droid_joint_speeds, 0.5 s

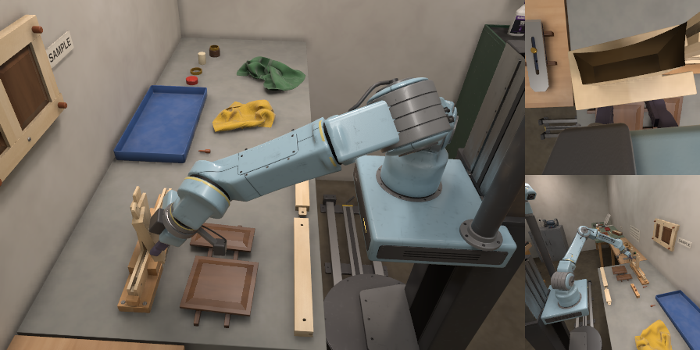R joints -68 57 -55 90 43 30 -18, 627 337 140, 57 -2 -82, 14 -98 13, 35. Torso joints 583. Base. Camera 408 843 745, 3 -77 -63, -100 -6 2

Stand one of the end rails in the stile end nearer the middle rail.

[0.01, 0.21, -0.10, -0.23, 0.21, -0.13, 0.39, 1.00, 0.000, 0.000, 0.000, 0.000]
